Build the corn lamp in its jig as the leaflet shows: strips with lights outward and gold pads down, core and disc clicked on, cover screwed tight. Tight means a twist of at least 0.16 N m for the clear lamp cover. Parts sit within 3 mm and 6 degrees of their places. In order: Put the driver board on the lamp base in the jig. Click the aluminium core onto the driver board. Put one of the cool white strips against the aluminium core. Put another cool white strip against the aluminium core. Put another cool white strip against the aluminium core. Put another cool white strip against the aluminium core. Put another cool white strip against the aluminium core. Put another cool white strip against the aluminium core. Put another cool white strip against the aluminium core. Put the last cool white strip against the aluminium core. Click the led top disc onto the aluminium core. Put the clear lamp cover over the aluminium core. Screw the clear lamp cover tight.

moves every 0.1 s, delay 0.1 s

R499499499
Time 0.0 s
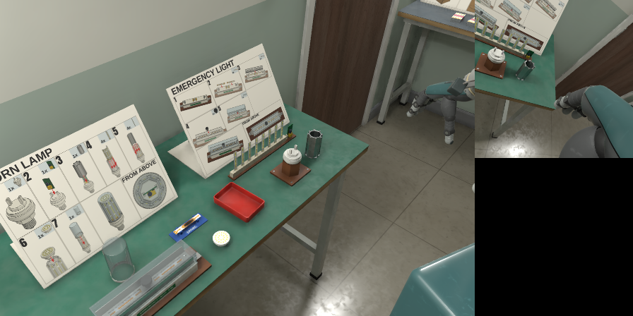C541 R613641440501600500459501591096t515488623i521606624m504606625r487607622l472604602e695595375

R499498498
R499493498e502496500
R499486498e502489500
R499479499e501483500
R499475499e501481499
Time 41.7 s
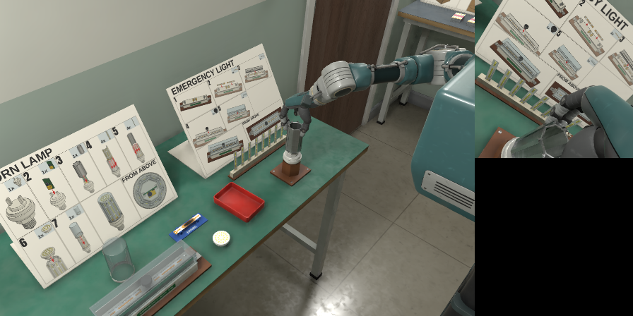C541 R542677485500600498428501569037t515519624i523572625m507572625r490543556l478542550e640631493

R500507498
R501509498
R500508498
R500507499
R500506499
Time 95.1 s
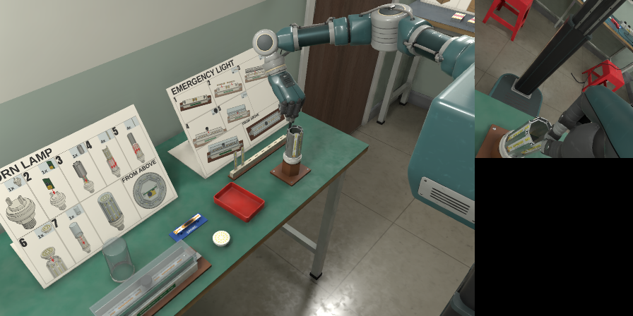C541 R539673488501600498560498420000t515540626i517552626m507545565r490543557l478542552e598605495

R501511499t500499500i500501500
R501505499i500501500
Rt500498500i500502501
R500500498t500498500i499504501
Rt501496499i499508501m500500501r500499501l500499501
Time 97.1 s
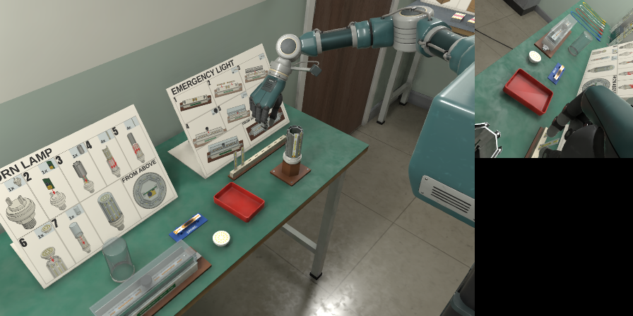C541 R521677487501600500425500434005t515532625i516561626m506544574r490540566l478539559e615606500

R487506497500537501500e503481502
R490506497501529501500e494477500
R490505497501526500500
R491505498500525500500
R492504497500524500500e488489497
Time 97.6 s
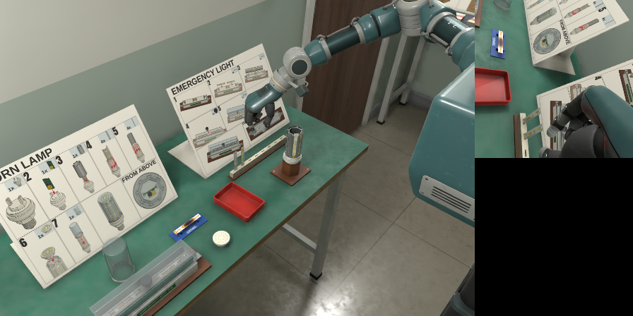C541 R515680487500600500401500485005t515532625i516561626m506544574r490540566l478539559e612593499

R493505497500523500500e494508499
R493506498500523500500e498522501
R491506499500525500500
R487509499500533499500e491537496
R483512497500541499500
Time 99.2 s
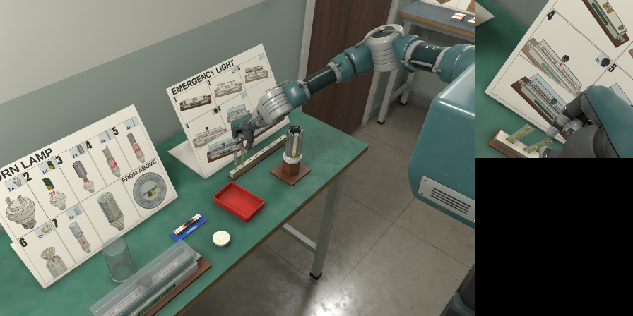C541 R505697486500600500427500568000t515535625i516558626m506544574r490540566l478539559e598617493

Rt500506500i501494500
Rt500505500i501495500
Rt500503499
R500496499t501508497i501492497m500500498r500501498l501500499
R500488499t501509497i501491497m500500497r500500497l501500497e498492501
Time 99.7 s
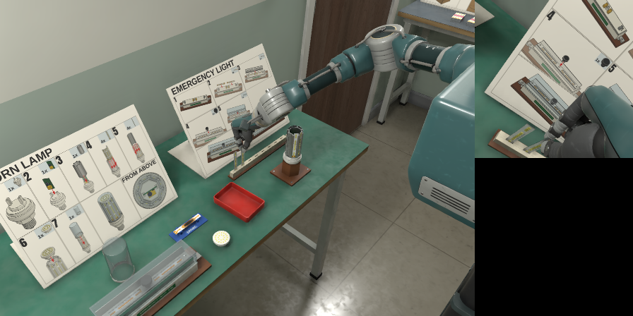C541 R505696486500600500427500568000t515540625i517553626m506544574r490540566l479539559e598617493

R501479499501495500500t501510497e504485505
R503472498501483500500m500500497r500500497e515479510
R506471498500472501500m500500497r500500497l500500498e521477512
R509475498500465501500t501508498i502491497m500500497l500500498e525473512
R511481498500462501500m500500497r500500497l500501498e520470509
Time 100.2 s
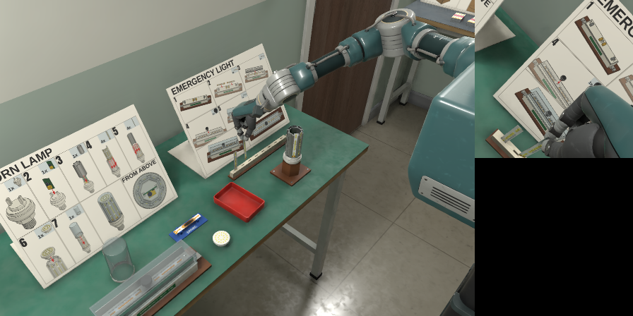C541 R507684486500600500408499538000t515541624i516553626m506544569r490540561l479539555e606606498

R510484498500464501500m500500497l501501498
R508486498500468501500
R508489498500471501500t501508497m500500497r500501498l500501498
R508489499500473501500
R509489498500471500500e513523502
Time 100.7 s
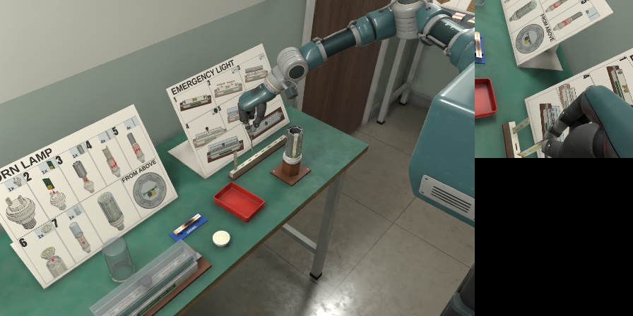C541 R512677486498600500402498481000t515541625i517553626m506544565r490541558l479541553e612598500

R510489498500467500500r499501499e508529500
R511489498499464501500e501524498
R511486497499459501500e489514496
R513486496499452501500e477509494
R513484497499448501500
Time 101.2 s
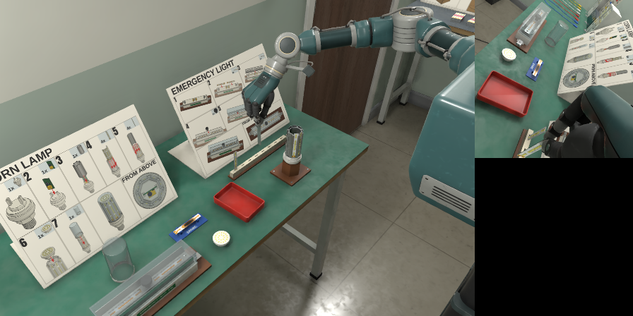C541 R518671486498600498438497422000t515541624i517553626m506544564r490541557l478541552e611608499

R513483497500447501500
R514483496500447500500e458493486
R515483497500447499500e459489483
R515483497500447499500e462488482
R515483497501447499500e466487483
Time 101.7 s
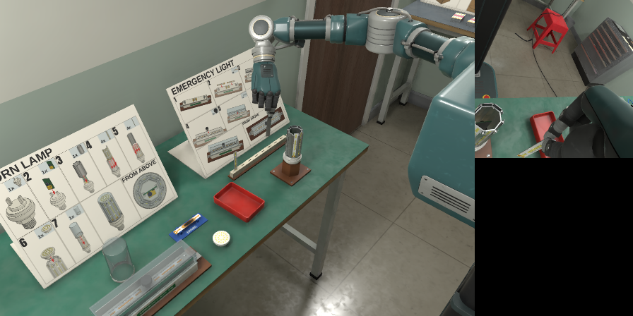C541 R525662485500600495529495405000t515541624i517553626m506544564r490541557l478541552e592605492

R516483497501447499500e473475486
R517482497501448499500t502508498m500501500r500501500
R519482498502449499500
R521484497502450499500e496458495
R519490498502463498500e500463496
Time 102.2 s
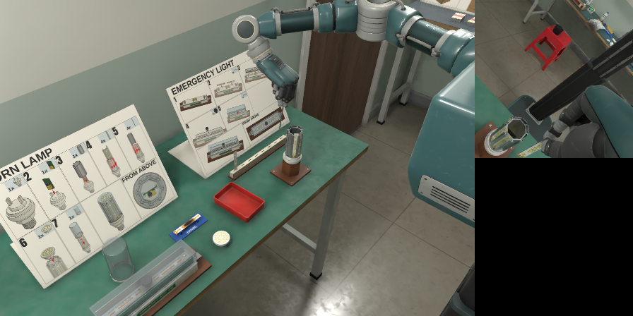C541 R535653484505600497595495468000t515541625i517553626m506545564r490542557l478541552e586589489

R514498498501479498500e501478497
R508503499501491499500e499490498
hold
hold
hold
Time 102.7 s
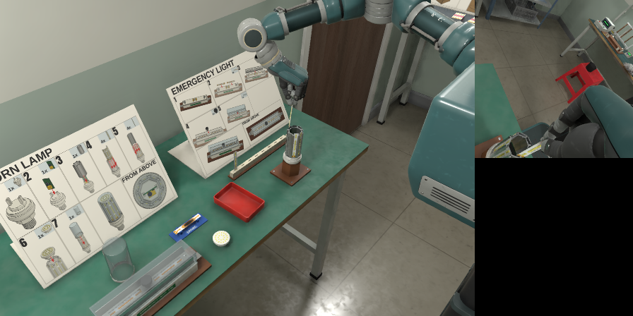C541 R539653484507600499599493487000t515541625i517553626m506545564r490542558l478541552e586583488

R498504499500501498500
R496509500500501496500
R497510499500500496500
R499507499
R501504499
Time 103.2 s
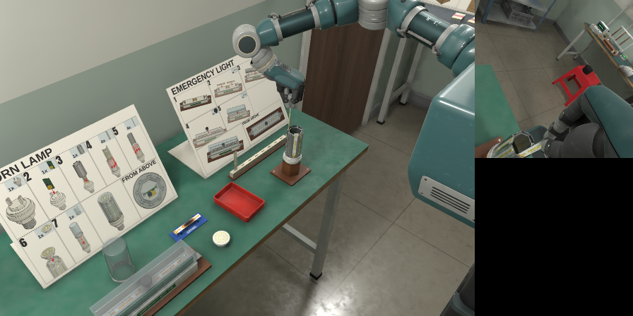C541 R537656485511599499598489487000t515541625i517553626m506545564r490542558l478541552e583586486

R501504498
R500504498t503509497
R499503498
hold
R500500498
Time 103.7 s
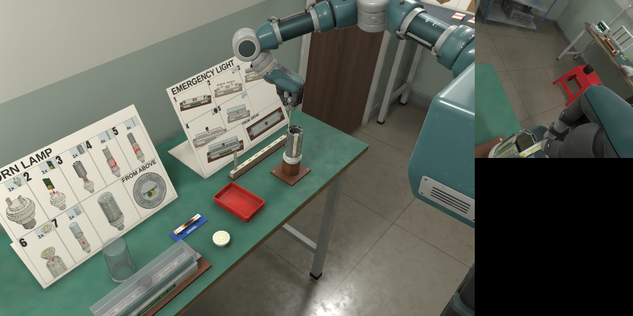C541 R537658485511599499598489487000t516541625i517553626m506545564r490542558l478541552e583587486

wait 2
R501507499
R501515499
R500523499
R500527499e494515497
R500527498e493513496
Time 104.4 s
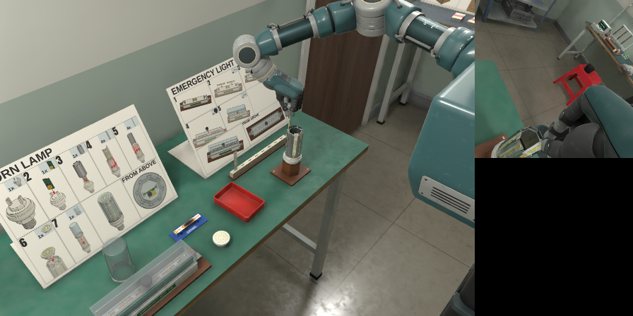C541 R538666485511599499598489487000t516541625i517553626m506545564r490542558l478541552e581592486

R501524498t501506498i500493498
R501517499t500502499i500498499
R501511499t500499500i500501500
R500505499t501499500
R500502498t501499500i500504500
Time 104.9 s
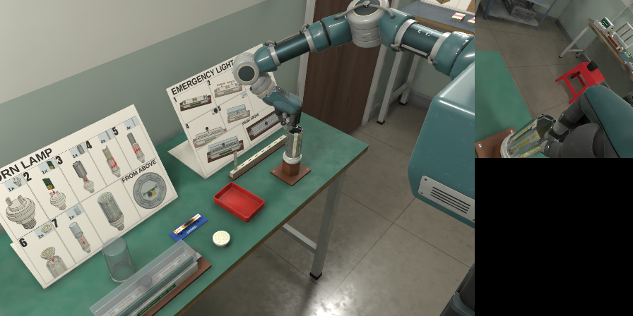C541 R538676485511599499598489487000t515539625i517552626m506545564r490542558l478541552e580597485

Rt501499500i500505501
R500500498t500496500i499509500m500500502r500499501l500500501
Rt500493499i498515500m500499505r500500503l500500503
Rt500494499i498510498m500499507r500500504l500499503
Rt500497499i499503499m500498505r500499503l500500503
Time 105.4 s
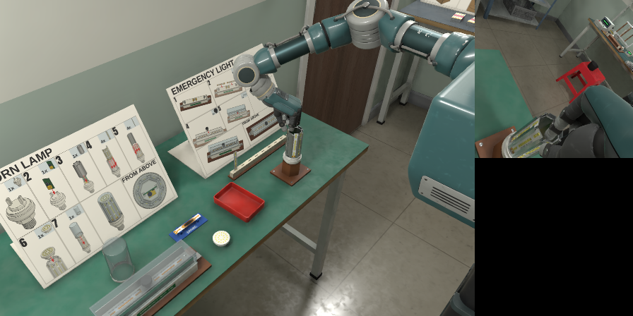C541 R538676485511599499599489487004t515534625i516562626m506544568r490542559l478541554e580597485

Rm500499504r500500502l500500502
Ri500497500m500500502r500500502l500500502
Ri500498500m500500502r500500502
Rm500501502r500500502
Rr500500502l501500501
R499496499500504500500r500500502
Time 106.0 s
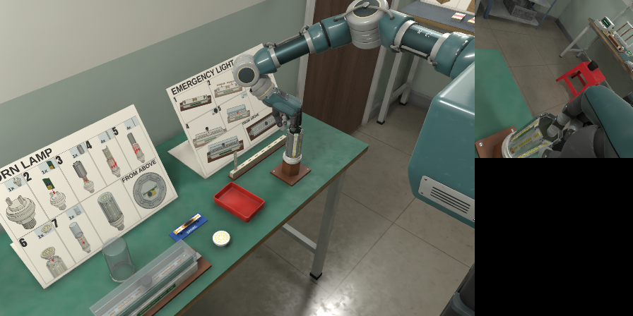C541 R538676485511599499599489487005t515532624i516561625m506544574r490541564l478540557e580597485

R495487499500514500500
R490483498500526501500r500499501l500499501
R484490497500538501500r500499501
R481500497500547501500e506538502
R481505497501550501500l501499501
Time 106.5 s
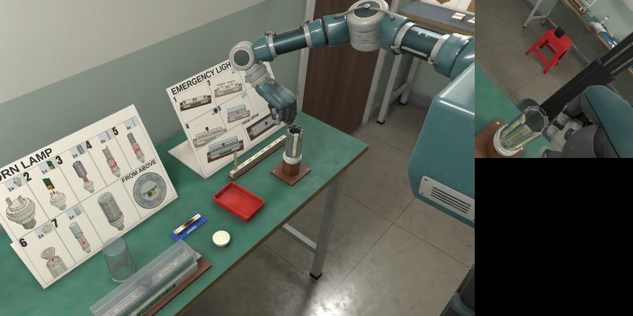C541 R530671484507600494578491438005t515532624i516561625m506544574r490540566l478539559e581604486

R484507499501551500500
R483506498501551501500e522508513
R484507496501551501500
R485506497502551500500
R485506497502551500500
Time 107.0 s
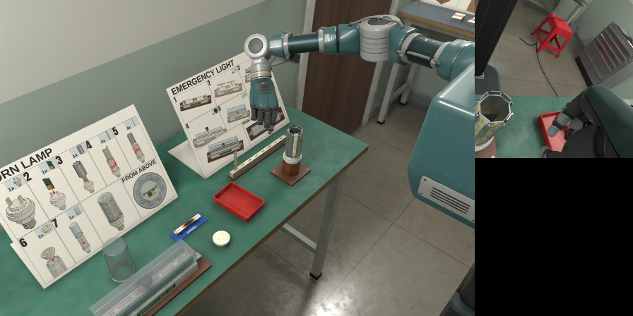C541 R521676483501600494486494401005t515532624i516561625m506544574r490540566l479539560e595611493

R485507497502552500500e539500515
R485506496501551501500e535494513
R485506496501549501500e527488510
R486506496501546500500e516485506
R488505496501537500500e505482503
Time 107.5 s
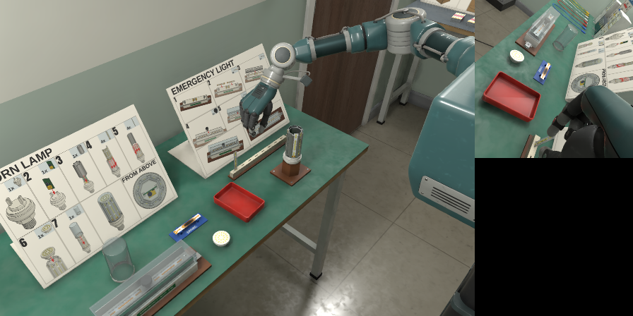C541 R514680482498600497418497443005t515532624i516561625m506544574r490540566l479539560e610606499

R491504496501528500500e497479501
R493504496501523500500
R493502497501522500500
R493503497501522500500e484476495
R493503497500522499500e488490496
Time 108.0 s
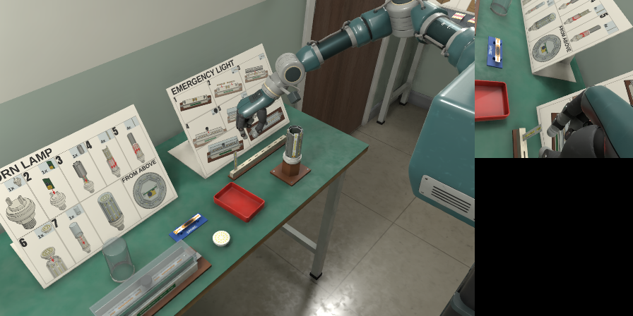C541 R509682482498600500401498485005t515532624i516561625m506544574r490540566l479539560e605593498

R493504496500521499500e493507498
R493504497500521499500
R493503498500522500500
R490505498500530499500
R486510497500540498500e483540491
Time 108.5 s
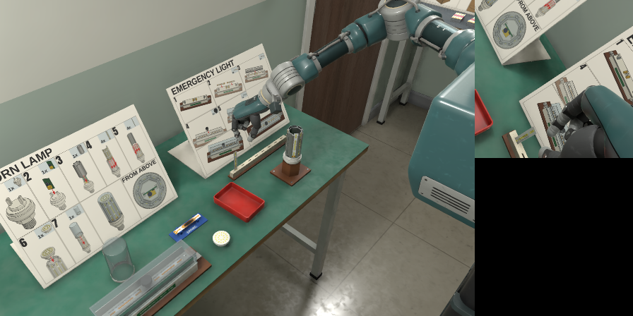C541 R505684481499600500404499528005t515532624i516561625m506544574r490540566l479539560e601600497

R484516496500540499500e476541486
R486524497500532499500e473530483
R490525498501519500500e477520485
R496524498
R500515499
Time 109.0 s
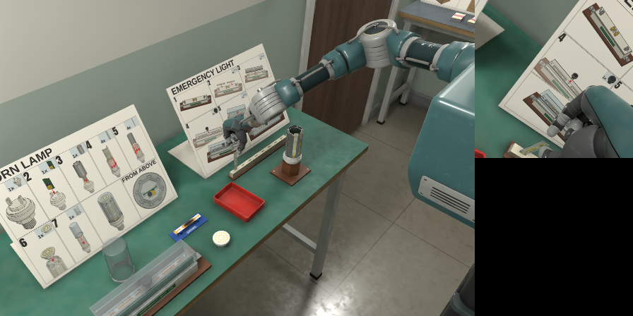C541 R499695480500600500427500568005t515532624i516561625m506544574r490540566l479539560e591615490

R501507499500500500500
hold
hold
R500499498t500499500
Rt499504500i500496500
hold
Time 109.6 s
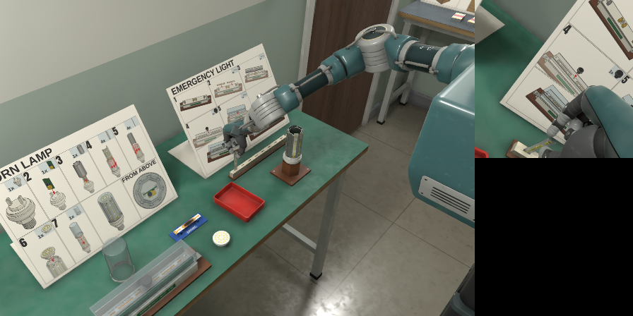C541 R499697480500600500427500568006t515532624i516561625m506544574r490540566l479539560e591616489

Ri500495500
Rt500504500i500495500
Rt500504500i500495500
Ri501495500
Rt500504500i500496499
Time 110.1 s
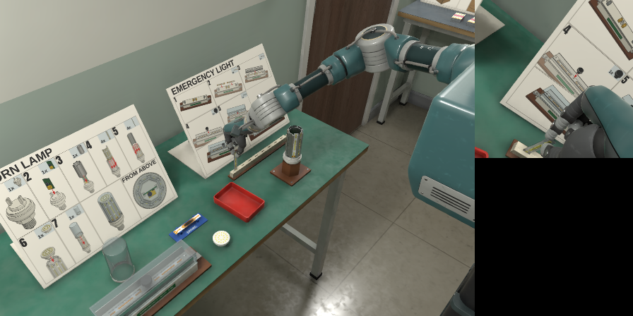C541 R499697480500600500427500568000t515538624i516554626m506544574r490540566l479539560e591616489

Rt500502500i500498499
Rt501504499i501495499m500500499r500500499l500500499
Rt501507497i501492497m500500497r500500497l500500498
R500494499l501500497
R500486498i502492497m500500497r500500497
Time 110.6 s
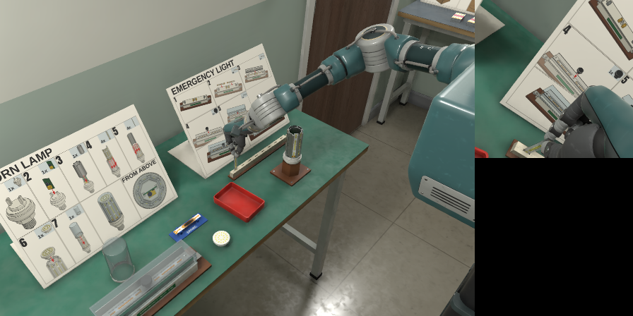C541 R499697480500600500427500568000t515539624i517552625m506544572r490540564l479539558e591616490

R503475498500505500500t501507498i501493498m500500497r500500497l501501497
R508467499501512500500m500500497r500500497e501483504
R517462499501524500500m500500497r500500497l500500498e499481503
R528461498501537500500m500500497r500500497l500500498
R535463498502546500500
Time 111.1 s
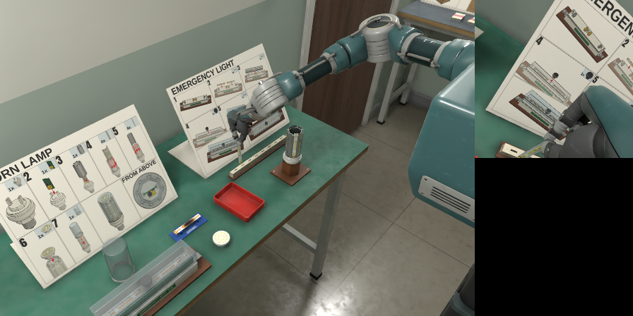C541 R504681481499600501447499585000t515539624i517552626m506544568r490540560l479539555e592608492

R537465499502549499500m500500497r500501498l500501499e491493496
R536465498502550498500e487480495
R536465498502551498500e484463494
R536466498502549498500r500501499l500501499
R535466499502546498500
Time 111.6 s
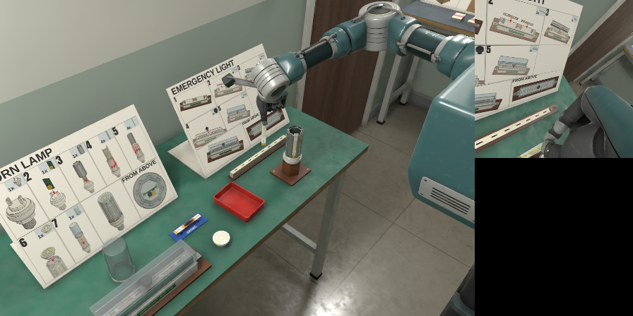C541 R523662481501600505534495594000t515539624i517552626m506544565r490541558l479540553e587597490

R533472500501539497500e498448494
R529477500501530497500e501443493
R523487498500521498500e504467496
R516499498499512499500e505488500
R508503500e502496500
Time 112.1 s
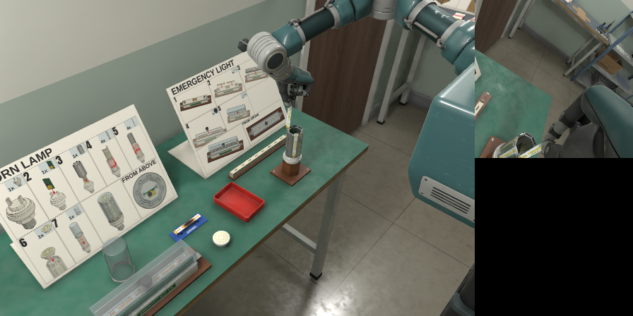C541 R539652481506600504578493562000t515539624i517552626m506544565r490542558l478541552e589579489

R503502499
hold
R500499498
hold
R499503498502500499500
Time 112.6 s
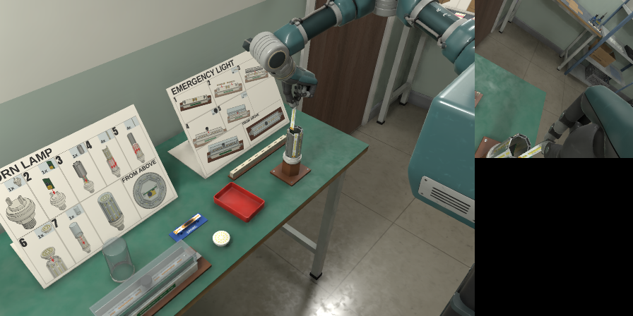C541 R540652481506600504579493560000t515539624i517552626m506544565r490542558l478541552e589578489

R498509496505499498500e488500493
R497511495505498498500e486498491
R498508497e490497493
R500505499e495497496
R501504499e496496496
